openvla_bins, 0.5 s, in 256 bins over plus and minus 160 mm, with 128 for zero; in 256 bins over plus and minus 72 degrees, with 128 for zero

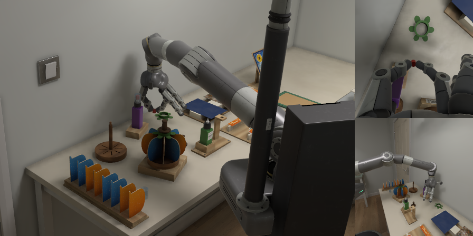R -94 -44 2156, -2 85 53, 98 12 -16, 8, tips 0 -18 175, 30 118 163, 0 14 178, -30 118 163. Base. Camera 1050, 5 -88 -46

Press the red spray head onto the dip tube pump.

164 116 87 141 89 112 0 128 128 128 128 119 133 128 128 128 128 119 133 128 128 128
